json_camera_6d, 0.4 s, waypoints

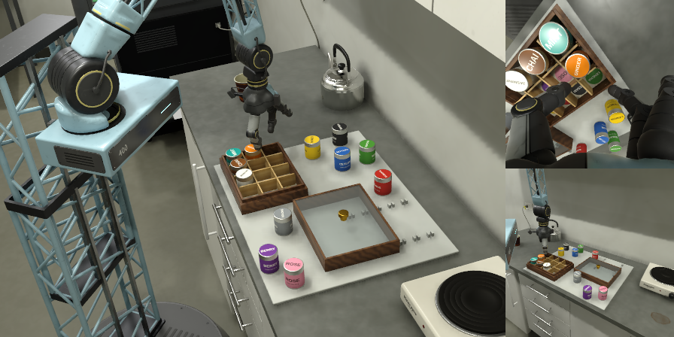R 35 -103 2043, 11 79 60, 44 -58 68, 67, tips 0 -46 176, 30 121 160, 0 44 178, -30 121 160. Base. Camera 1204, -10 -82 -57
{"arm": {"position": [0.035, -0.103, 2.043], "rotation": [-0.890, -0.190, 0.415, 0.442, -0.583, 0.682], "gripper": 0.067, "thumb": [0.000, -0.046, 0.176], "index": [0.030, 0.121, 0.160], "middle": [0.000, 0.044, 0.178], "ring": [-0.030, 0.121, 0.160]}, "base": [0.000, 0.000, 0.000]}

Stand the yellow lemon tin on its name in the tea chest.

{"arm": {"position": [0.158, -0.125, 2.055], "rotation": [-0.951, -0.091, 0.294, 0.288, -0.601, 0.745], "gripper": 0.067, "thumb": [0.000, -0.047, 0.176], "index": [0.030, 0.124, 0.157], "middle": [0.000, 0.045, 0.177], "ring": [-0.030, 0.125, 0.156]}, "base": [0.000, 0.000, 0.000]}
